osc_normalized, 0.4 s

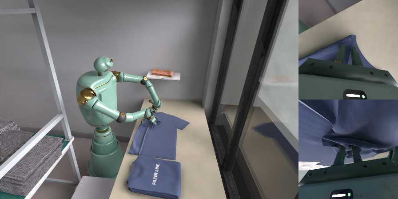R 504 169 825, 29 46 -84, -84 54 1, 23. L 406 361 824, -48 38 -79, 61 79 1, 21. Base. Camera 884 -1257 1877, -26 84 -47, 96 30 1

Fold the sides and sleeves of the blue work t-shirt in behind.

[0.000, 0.000, 0.000, 0.000, 0.000, 0.000, 0.59, -0.002, 0.000, -0.019, 0.000, 0.000, 0.000, 0.62, 0.000, 0.000, 0.000]
